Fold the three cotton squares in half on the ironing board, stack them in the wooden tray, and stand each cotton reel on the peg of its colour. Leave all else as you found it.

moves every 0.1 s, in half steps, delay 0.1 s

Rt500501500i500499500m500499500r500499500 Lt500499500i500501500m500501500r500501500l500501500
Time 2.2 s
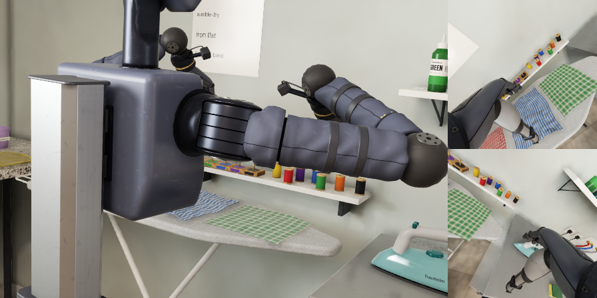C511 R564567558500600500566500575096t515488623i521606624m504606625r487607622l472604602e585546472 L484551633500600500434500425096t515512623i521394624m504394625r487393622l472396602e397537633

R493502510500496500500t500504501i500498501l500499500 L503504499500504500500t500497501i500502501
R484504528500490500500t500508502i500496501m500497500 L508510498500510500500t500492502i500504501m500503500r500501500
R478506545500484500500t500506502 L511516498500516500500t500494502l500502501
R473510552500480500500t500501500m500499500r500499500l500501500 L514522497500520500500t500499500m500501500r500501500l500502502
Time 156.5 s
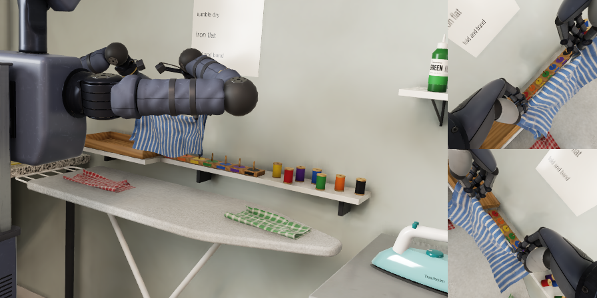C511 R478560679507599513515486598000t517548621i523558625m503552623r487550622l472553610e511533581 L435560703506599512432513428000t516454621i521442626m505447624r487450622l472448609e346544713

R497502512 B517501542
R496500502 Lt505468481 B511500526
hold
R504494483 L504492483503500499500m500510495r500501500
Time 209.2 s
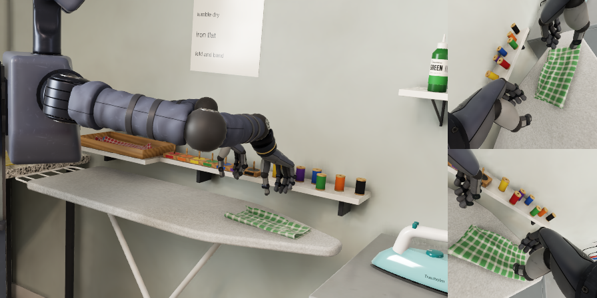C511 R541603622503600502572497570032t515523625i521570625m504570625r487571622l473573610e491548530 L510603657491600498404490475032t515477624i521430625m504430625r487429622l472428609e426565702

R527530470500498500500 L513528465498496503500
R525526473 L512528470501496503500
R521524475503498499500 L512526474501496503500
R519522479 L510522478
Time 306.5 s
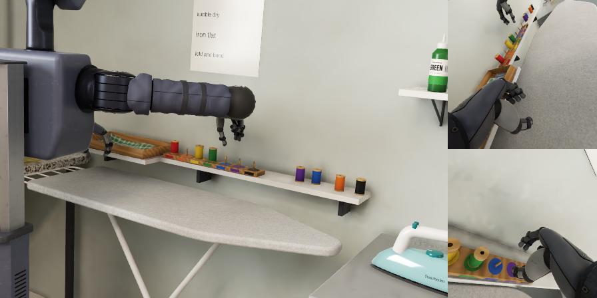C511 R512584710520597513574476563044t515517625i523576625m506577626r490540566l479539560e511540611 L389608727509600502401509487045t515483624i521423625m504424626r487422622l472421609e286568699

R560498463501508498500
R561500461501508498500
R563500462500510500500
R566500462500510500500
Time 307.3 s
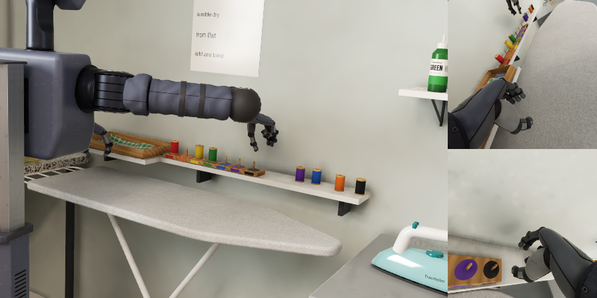C511 R541583692523597513582474551044t515517625i523576625m506577626r490540566l479539560e513540591 L389608727509600502401509487045t515483624i521423626m504424626r487422622l472421609e286568699

R564500463501506498500
R564500463501506498500
R563500465502506501500
R563500465502506501500
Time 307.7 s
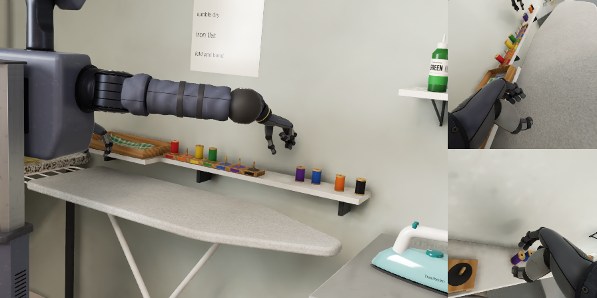C511 R555584684524596512584473546044t515517625i523576625m506577626r490540566l479539560e513540585 L389608727509600502401509487045t515483624i521423626m504424626r487422622l472421609e286568699

R562498467501506498500
R561498468
R558500469501504498500
R556500469e501492491
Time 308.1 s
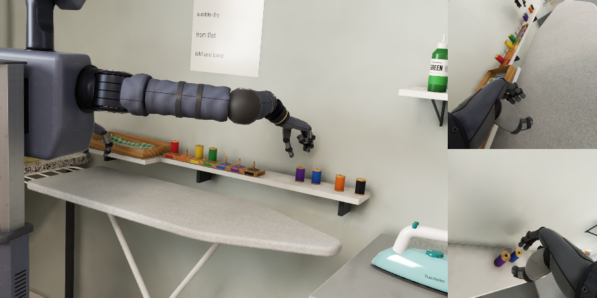C511 R567583677525596512586473544044t515517625i523576625m506577626r490540566l479539560e513540582 L389608727509600502401509487045t515483624i521423625m504424626r487422622l472421609e286568699

R555500471500502500500
R553498473500502500500
R550500475
R547498476501502498500
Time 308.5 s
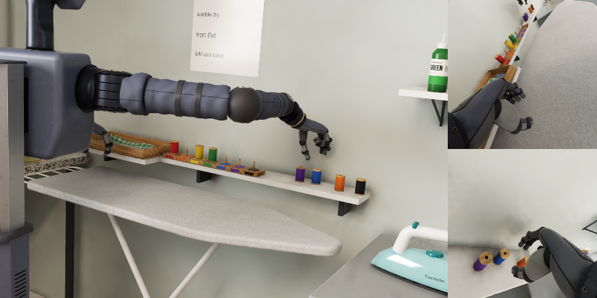C511 R581583670525596512587473542044t515517625i523576625m506577626r490540566l479539560e513539581 L389608727509600502401509487045t515483624i521423625m504424626r487422622l472421609e286568699

R544500476
R540506478
R538512482
R534522484
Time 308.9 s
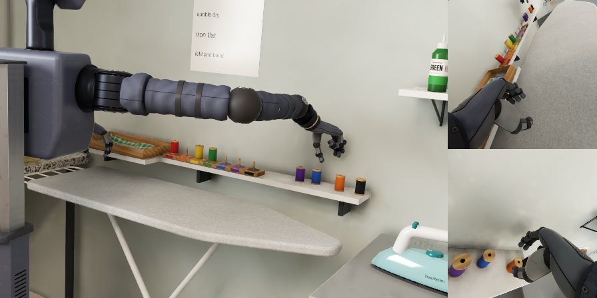C511 R589584666525596512587472541044t515517625i523576625m506577626r490540566l479539560e513539582 L389608727509600502401509487045t515483624i521423625m504424626r487422622l472421609e286568699

R530528486
R526528489
R523524491
R513514494
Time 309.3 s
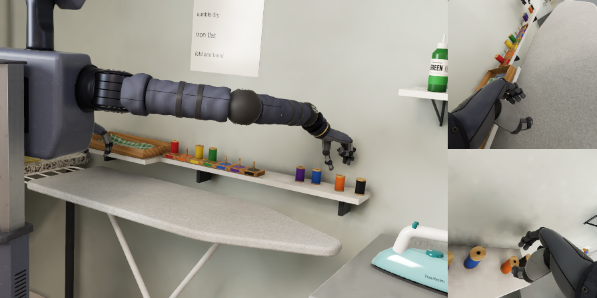C511 R596589663525596512587472541044t515517625i523576626m506577626r490540566l479539560e513540584 L389608727509600502401509487045t515483624i521423625m504424626r487422622l472421609e286568699

hold
hold
hold
hold
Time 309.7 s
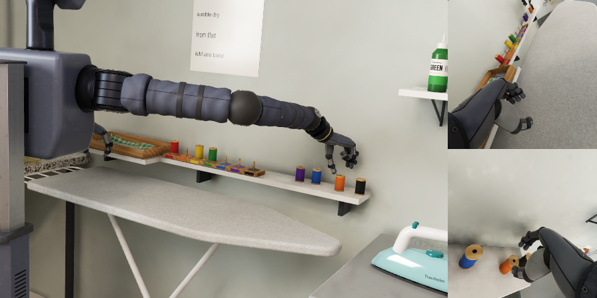C511 R598591662526596512587472541044t515517625i523576625m506577626r490540566l479539560e513541585 L389608727509600502401509487045t515483624i521423625m504424626r487422622l472421609e286568699

hold
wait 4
R499512502
R499524502499500502500
R500532500
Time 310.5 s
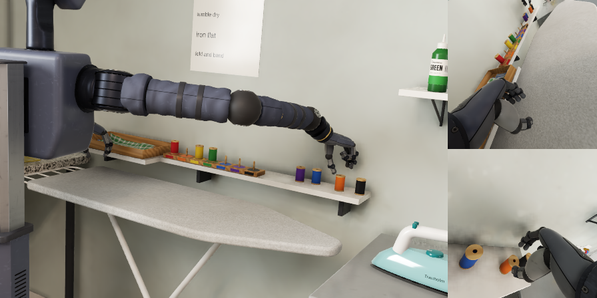C511 R598593662525596512587472541044t515517625i523576626m506577626r490540566l479539560e513542586 L389608727509600502401509487045t515483624i521423625m504424626r487422622l472421609e286568699

R500534500
R500534500
R500528500
hold
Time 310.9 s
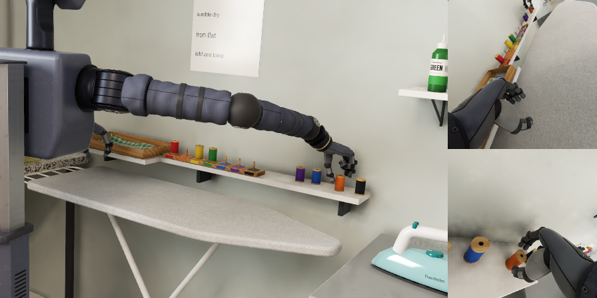C511 R598599662525596512587473541044t515517625i523576626m506577626r490540566l479539560e513543587 L389608727509600502401509487045t515483624i521423625m504424626r487422622l472421609e286568699

R500504500
hold
hold
Rt500505500i500496500m500495500
Rt500506500i500495500
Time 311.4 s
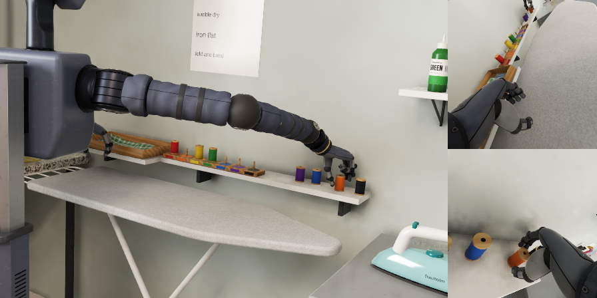C511 R598602662525596512587473541042t515518625i523575626m506575626r490540566l479539560e513544588 L389608727509600502401509487045t515483624i521423625m504424626r487422622l472421609e286568699

Rt500506500i500495500m500495500
Rt500505500i500495500m500494500
Rt500505500i500495500m500495500
Rt499506500i500495500m500494500
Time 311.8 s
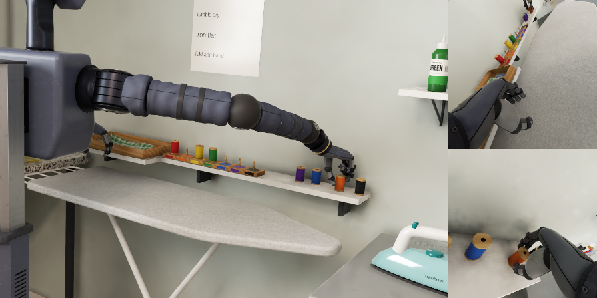C511 R598602662525596512587473541029t516524625i523569626m506569626r490540566l479539560e513544588 L389608727509600502401509487045t515483624i521423625m504424626r487422622l472421609e286568699

Rt499501500i500495500m500499500
Rt500503499i500499500m500498499
Rt501509497i500497499m500496498r500500499l500500499
Rt501515496i499496498m500494497r500500497l500500497
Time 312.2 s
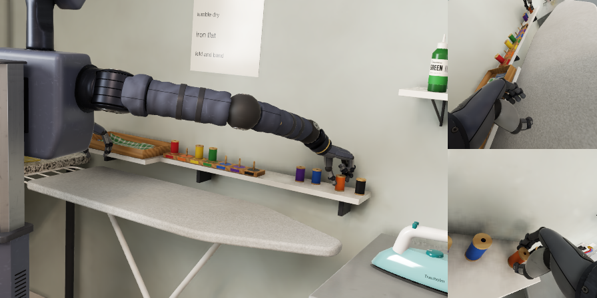C511 R598601662525596512587473541026t515526625i524566626m506567625r490540566l479539559e513544588 L389608727509600502401509487045t515483624i521423625m504424626r487422622l472421609e286568699

Rt501512497m500494498l501500497
Rr500500497
Rr500500497l501501498
Rl500500498
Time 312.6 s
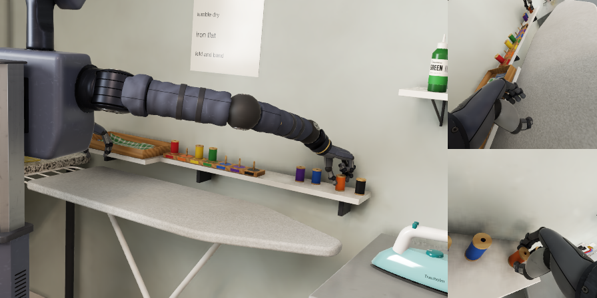C511 R598602662525596512587473541024t516527624i523566625m507567625r490540562l479539557e513544588 L389608727509600502401509487045t515483624i521423625m504424626r487422622l472421609e286568699

Rr500500497l500500498
R500496500l500500498
R500486500r500501497l500501498
R500476500
R500470500l500501498
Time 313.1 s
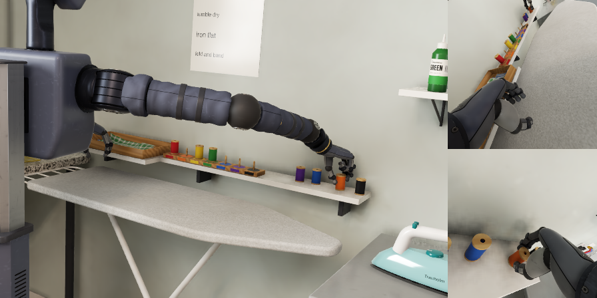C511 R598600662525596512587473541024t516527624i523566625m507567625r490540558l479540553e513543587 L389608727508600502401509487045t515483624i521423625m504424626r487422622l472421609e286568699

R498468499r500501499
R498462499
R498458499
R497458498i500496499r499501499l500501499
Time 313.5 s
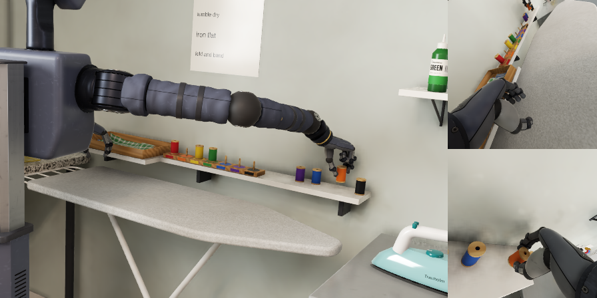C511 R598593662525596512587473541024t516527624i523566625m507567625r490541557l478541552e513542586 L389608727508600502401509487045t515483624i521423625m504424626r487422622l472421609e286568699

R492460497
R486468500500498500500
R480478506
R467484514499494502500
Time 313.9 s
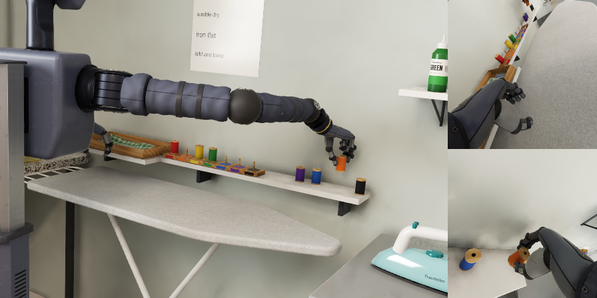C511 R596584662525596512587472542024t516527624i524566625m507567625r490542556l478542551e513539582 L389608727509600502401509487045t515483624i521423625m504424626r487422622l472421609e286568699

R456486524499492502500
R447488530499490502500
R443490532499490502500
R443494532499492502500
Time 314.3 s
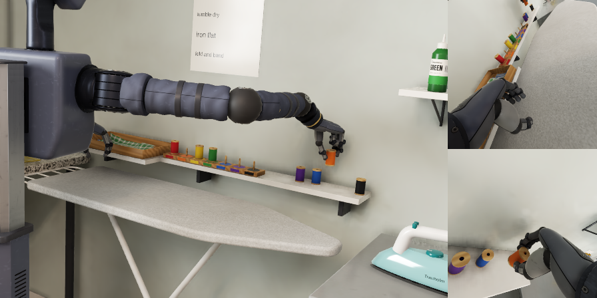C511 R587582667523596512585474546024t516527624i524566625m507567625r490542556l478542551e512539581 L389608727508600502401509487045t515483624i521423625m504424626r487422622l472421609e286568699

R446498532499494502500
R446500532501494503500
R446500532502492501500
R444500531500492500500e502494504
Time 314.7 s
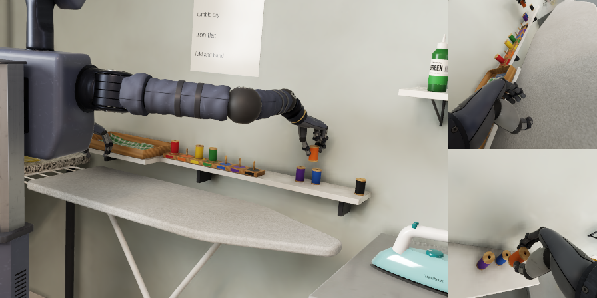C511 R574581675521597514582475551024t516527624i524566625m507567625r490542556l478542551e512539580 L389608727508600502401509487045t515483624i521423625m504424626r487422622l472421609e286568699

R444500531499494502500
R443498532499494502500
R442500534499492502500
R442500534499494502500
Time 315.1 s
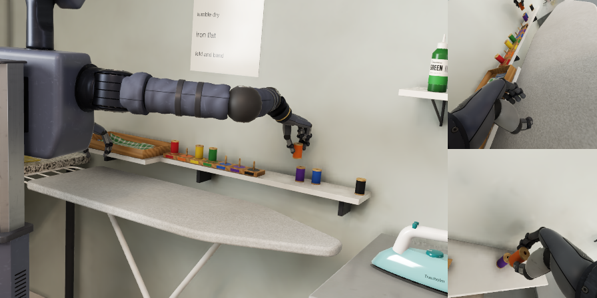C511 R561581682520597514579475556024t516527624i524566625m507567625r490542556l478542551e513538583 L389608727508600502401509487045t515483624i521423626m504424626r487422622l472421609e286567699

R441500536499494502500
R439500535499492502500
R439500535499494502500
R438500536499494502500e503496528
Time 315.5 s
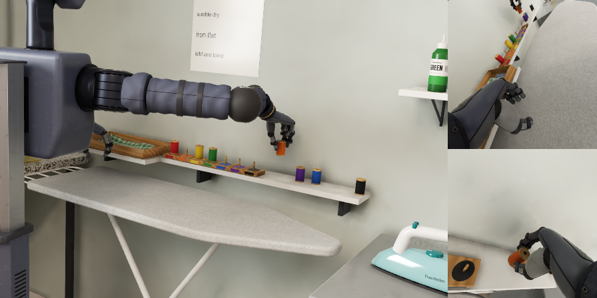C511 R550581688519597514577476559024t516527624i524566625m507567625r490542556l478542551e513539586 L389608727508600502401509487045t515483624i521423625m504424626r487422622l472421609e286567699

R438500536499494502500e501496532
R438498536499494502500e501496532
R439498535499494502500
R441498536500494500500
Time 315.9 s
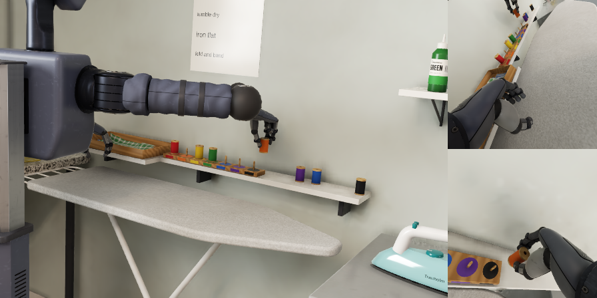C511 R536581697517597514574478563024t516527624i524566625m507567625r490542556l478542551e513538593 L389608727509600502401509487045t515483624i521423625m504424626r487422622l472421609e286568699

R440500537500494500500
R441500536499494502500
R441500536499494502500
R441500536
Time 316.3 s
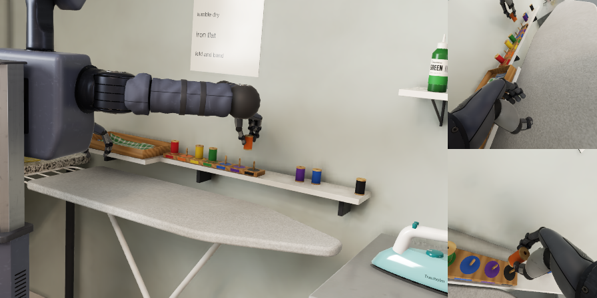C511 R523581705516598515572478566024t516527624i524566625m507567625r490542556l478542551e513538601 L389608727508600502401509487045t515483624i521423625m504424626r487422622l472421609e286568699

R442500534499496502500
R443500532499496502500
R445500533500496500500
R446498532500496500500
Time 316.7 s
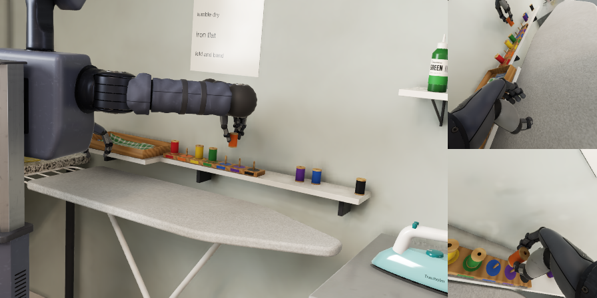C511 R509581713515598515569479569024t516527624i524566625m507567625r490542556l478542551e510539613 L389608727508600502401509487045t515483624i521423625m504424626r487422622l472421609e286568699

R449498531
R449500531500496500500
R450500529
R453500529
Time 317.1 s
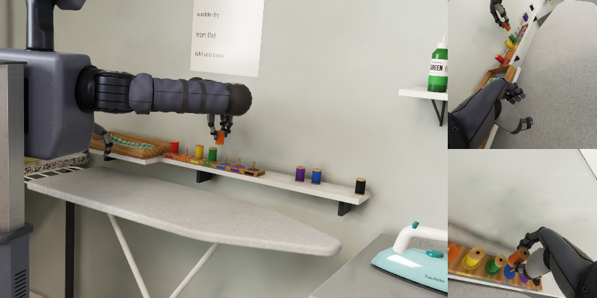C511 R499581719514598515568479570024t516527624i524566625m507567625r490542556l478542551e508539620 L389608727508600502401509487045t515483624i521423625m504424626r487422622l472421609e286568699

R455498528499498502500
R456498527
R458500525500498500500
R458500525
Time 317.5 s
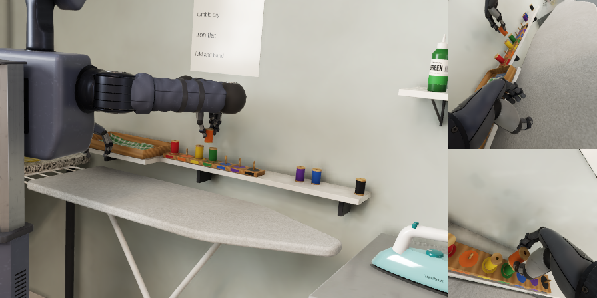C511 R489581726514598514567480571024t516527624i524566625m507567625r490542556l478542551e504539629 L389608727508600502401509487045t515483624i521423625m504424626r487422622l472421609e286568699

R460500524
R464500522
R467500521
R471504519
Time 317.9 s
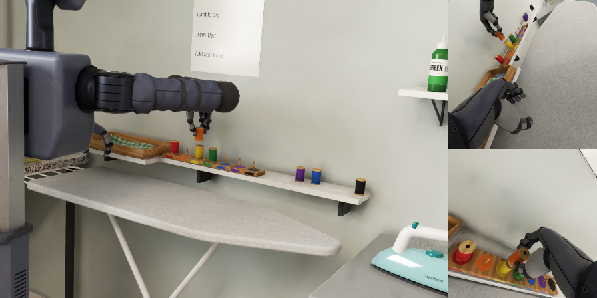C511 R479581732514598515567480572024t516527624i524566625m507567625r490542556l478542551e499540638 L389608727509600502401509487045t515483624i521423625m504424626r487422622l472421609e286568699

R472508518
R473514516
R474520514
R478520512
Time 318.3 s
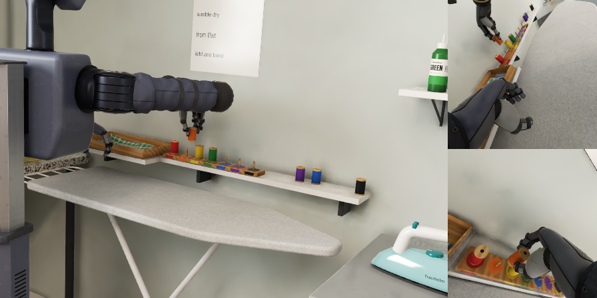C511 R473583736514598515567480572024t516527624i524566625m507567625r490542556l478542551e495541644 L389608727509600502401509487045t515483624i521423625m504424626r487422622l472421609e286568699

R483518511
R488510507
hold
hold
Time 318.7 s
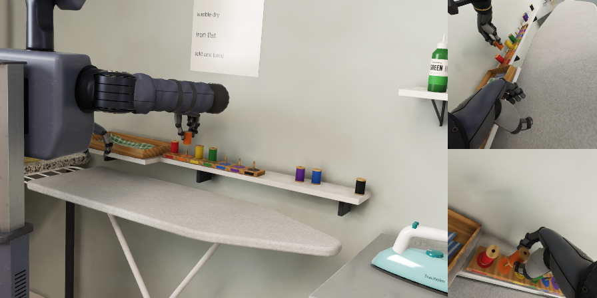C511 R470587738514598514567480572024t516527624i524566625m507567625r490542556l478542551e493542646 L389608727509600502401509487045t515483624i521423625m504424626r487422622l472421609e286568699

hold
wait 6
R500502500501500498500
R500502500501500496500
R499504502502500494500
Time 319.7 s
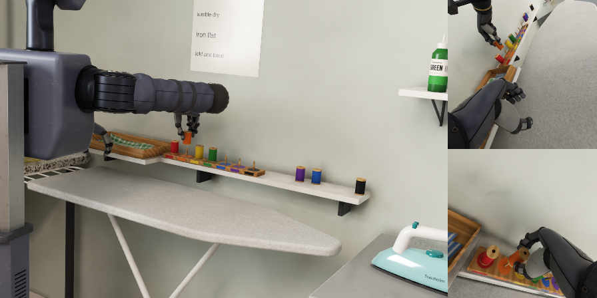C511 R470587738514598515567479572024t516527624i524566625m507567625r490542556l478542551e493542646 L389608727509600502401509487045t515483624i521423625m504424626r487422622l472421609e286568699

R499508502503500495500
R500514500
R501518498
R501520498t502511497r500501500
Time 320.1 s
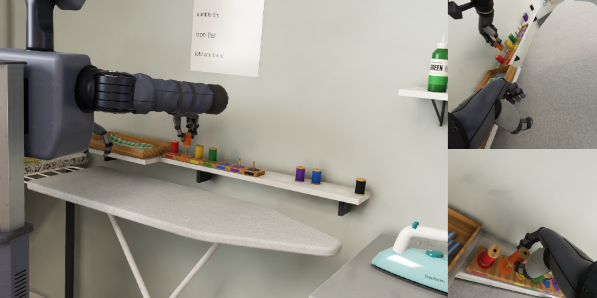C511 R470589738517597516566476571024t516527624i524566625m507567625r490542556l478542551e492544646 L389608727509600502401509487045t515483624i521423625m504424626r487422622l472421609e286568699

R500520500
R500520500
R500520500
R500518500
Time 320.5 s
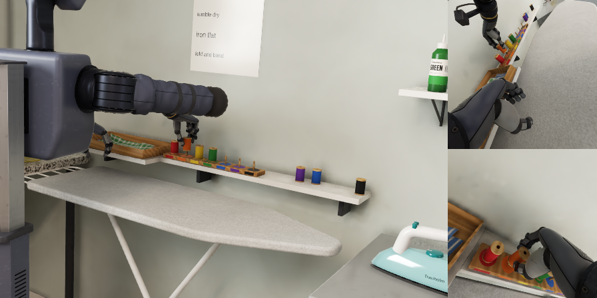C511 R470593738517597516566476572024t517527624i524566625m507567625r490543556l478542551e492545646 L389608727509600502401509487045t515483624i521423626m504424626r487422622l472421609e286568699

R500516500
R500516500
R500512500
R500506500
